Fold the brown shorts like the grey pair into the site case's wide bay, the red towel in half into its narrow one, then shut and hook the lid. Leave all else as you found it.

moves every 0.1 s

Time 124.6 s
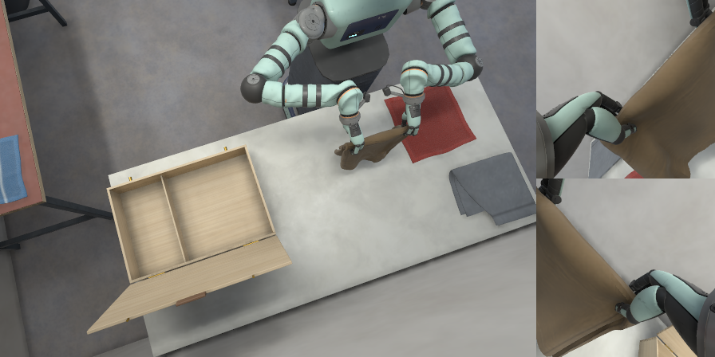C578 R576790340505599487532486406003t514536602i518551605m501551605e493757379 L622790355504599487472513595002t515464603i518449605m502451605e677779408

L501498503
R500498502
Rm503486493
hold
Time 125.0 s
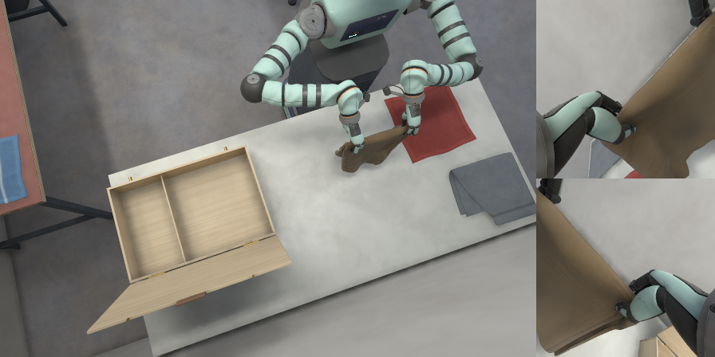C578 R576790340505599487532486406003t514536602i518551606m502551605e493757379 L622790355504599487472513595002t515464603i518449605m502451605e677779408

R501497502
hold
Rm500485493
hold
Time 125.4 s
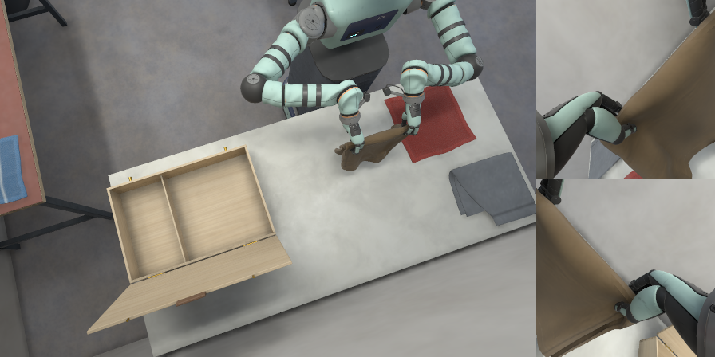C578 R576789340505599487532486406003t515536602i518551606m503551605e493757379 L622790355504599487472513595002t515464603i518449605m502451605e677779408

hold
hold
Rt504533478
hold
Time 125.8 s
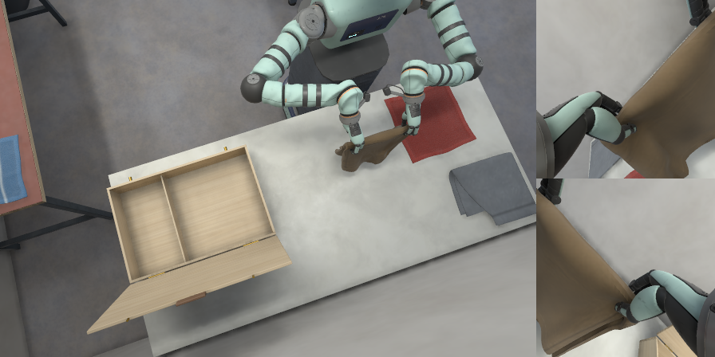C578 R576789340505599487532486406003t514536602i518551606m502551605e493757379 L622790355504599487472513595002t515464603i518449605m502451605e677779408

hold
hold
hold
hold
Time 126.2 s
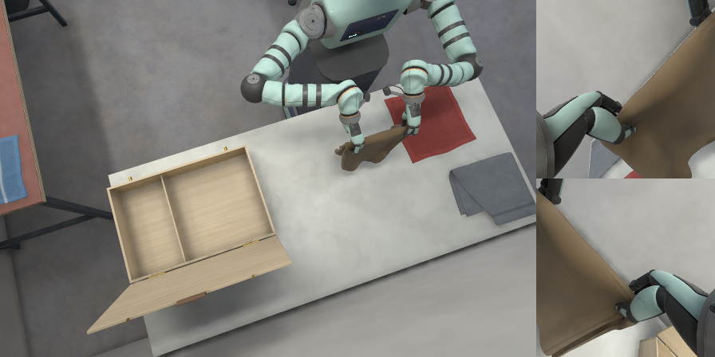C578 R576789340505599487532486406003t514536602i518551606m502551605e493757379 L622790355504599487472513595002t515464603i518449605m502451605e677779408

hold
hold
hold
hold
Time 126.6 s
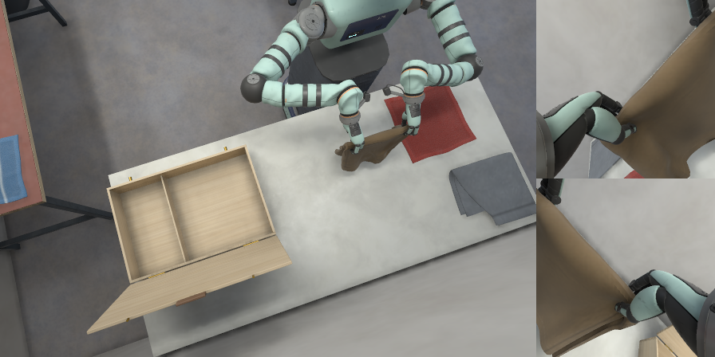C578 R576789340505599487532486406003t514536602i518551606m502551605e493757379 L622790355504599487472513595002t515464603i518449605m502451605e677779408

hold
hold
hold
hold
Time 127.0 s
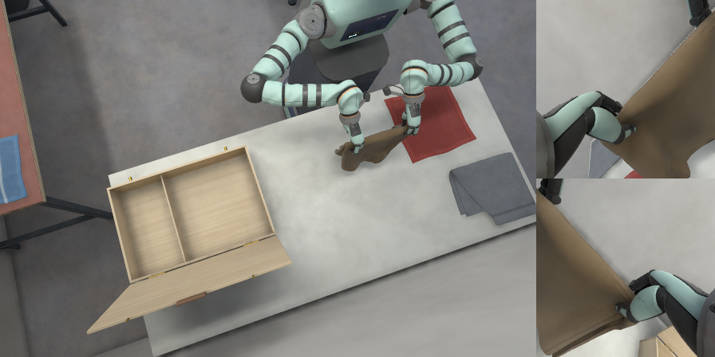C578 R576789340505599487532486406003t514536602i518551606m502551605e493757379 L622790355504599487472513595002t515464603i518449605m502451605e677779408

hold
hold
hold
hold
hold
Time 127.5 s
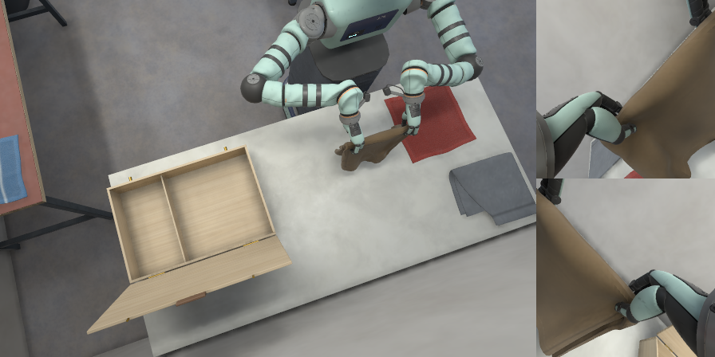C578 R576789340505599487532486406003t514536602i518551606m502551605e493757379 L622790355504599487472513595002t515464603i518449605m502451605e677779408

R502492497 L502492497499500500500
R504486491 L504486492
R506479486499500500500 L506479486
R507474482498500499500 L507474481499499500500
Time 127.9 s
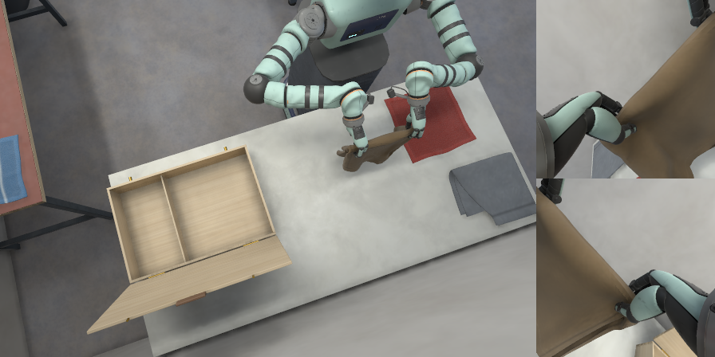C578 R578783335505599486532486406003t514536602i518551606m502551605e495756377 L623783349504599487471514595002t515464603i518449605m502451605e676776407

R508471479 L508472480498500499500
R508471479 L508471480
R508471480498500500500 L508471480498500500500
R507472481 L508472481
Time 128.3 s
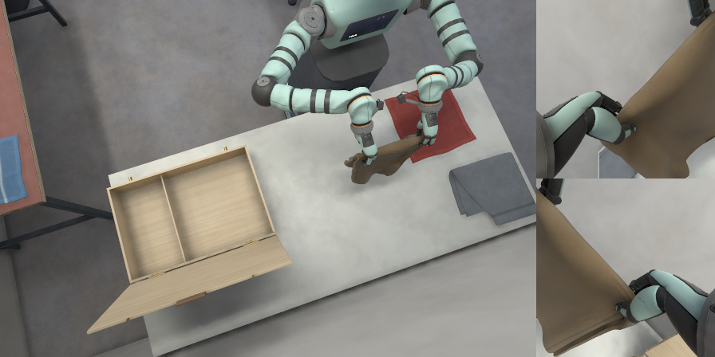C578 R581773326505599485532484406003t514536602i518551606m502551605e502753374 L626773340505599485472515595002t515464603i518449605m502451605e672770405

R506477485498500499500 L507477485498500499500
R505483490 L505483490
R502490496i498472485 L502490496
R501496500 L501495501
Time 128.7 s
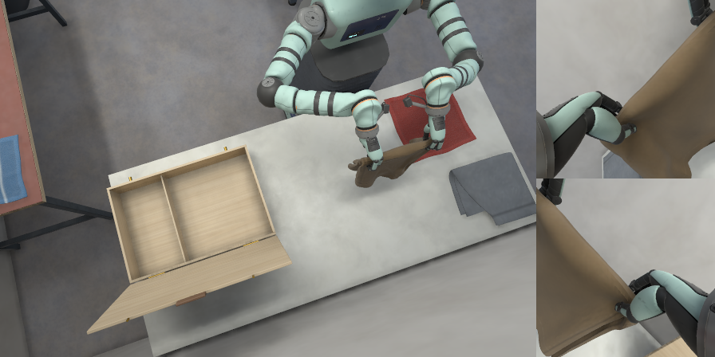C578 R583766320506599484532483407003t514536602i518551606m502551605e506751373 L628766335505599484472517594002t515464603i518449605m502451605e669765404

hold
hold
hold
hold
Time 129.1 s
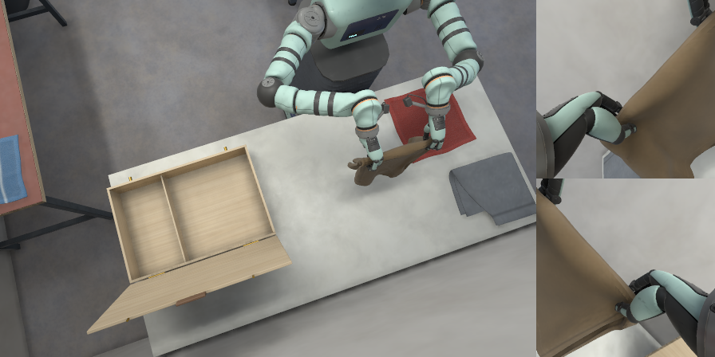C578 R583766320506598484532483407003t514536602i518551606m502551605e506751373 L628766335505599484472517594002t515464603i518449605m502451605e669765404

B500498500
B500494500
B500487500
B500479500
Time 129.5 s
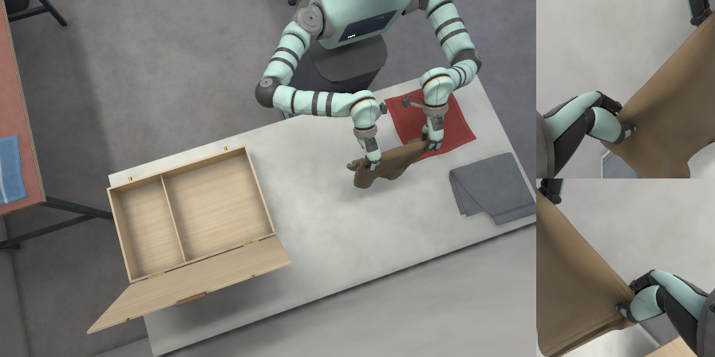C578 R580766319506598484532483407003t514536602i518551606m502551605e503751372 L626766334505599484472517594002t515464603i518449605m502451605e666765403

B500472500
B500466500
B500459499
B500453499
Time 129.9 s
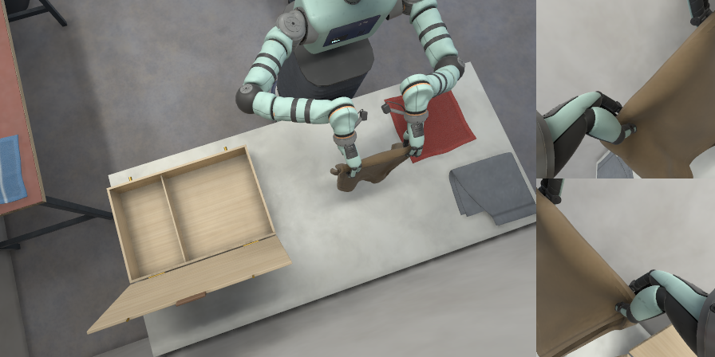C578 R564766314506598484532483407003t514536602i518551606m502551605e489751367 L609766328505599484472517594002t515464603i518449605m502451605e652765399

B500449500
B500444500
B499440499
B499437499
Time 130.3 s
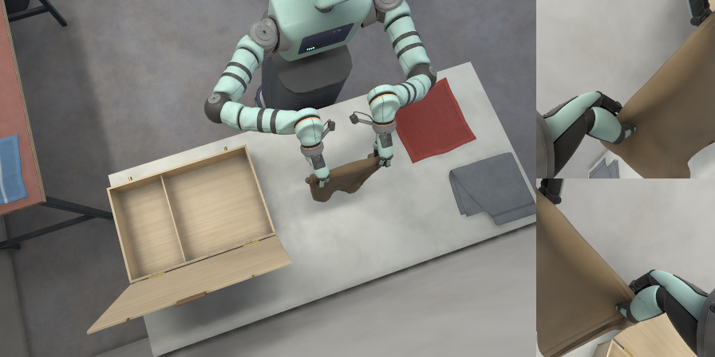C578 R543766307506599484532483407003t514536602i518551606m502551605e465751360 L588766321505599484472517594002t515464603i518449605m502451605e629765391

B500434499
B500431499
B500429499
B500429499
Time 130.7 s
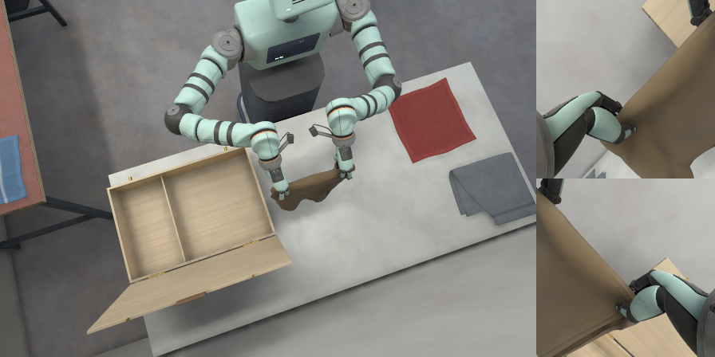C578 R509766296506598484531483407003t514536602i518551606m502551605e436751350 L555766311505599484472517595002t515464603i518449605m502451605e600765381

B500430500
B500430500
B500431499
B499434499
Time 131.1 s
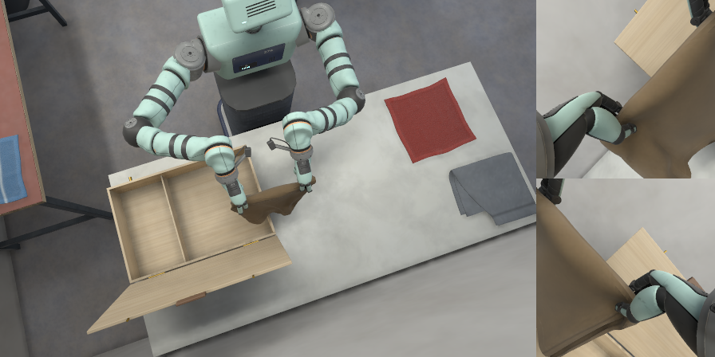C578 R479766287506598484531483407003t514536602i518551606m502551605e407751341 L525766301505599484472517595002t515464603i518449605m502451605e570765371

B499437499
B500440499
B500445500
B500450500
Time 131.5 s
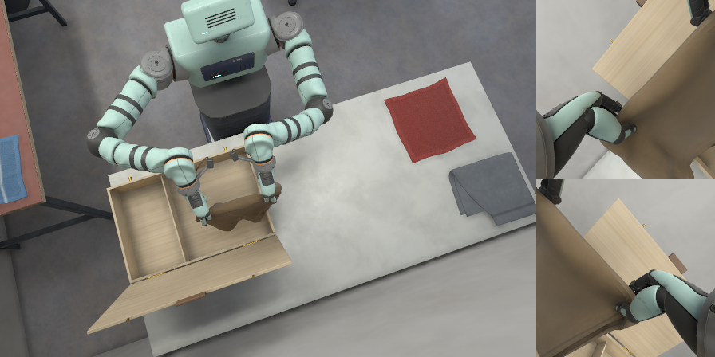C578 R454766279506598484531483407003t514536602i518551606m502551605e381751333 L500766293505599484472517595002t515464603i518449605m502451605e545765363

B500455499
B500461499
B500467500
B500473500
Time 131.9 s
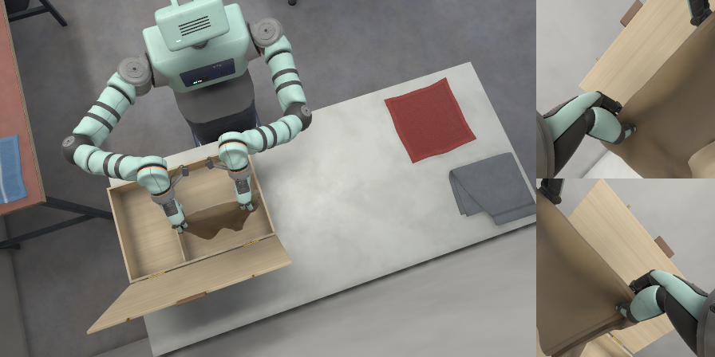C578 R438766274506598484531483406003t514536602i518551606m502551605e364751328 L484766288505599484473517595002t515464603i518449605m502451605e528765358

B500480500
B500487500
hold
hold
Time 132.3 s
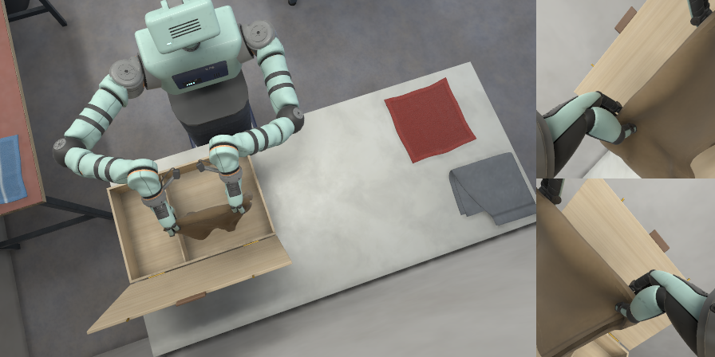C578 R434766272506598484531483406003t514536602i518551606m502551605e358751326 L479766286505599484473517595002t515464603i518449605m502451605e522765356

hold
hold
hold
hold
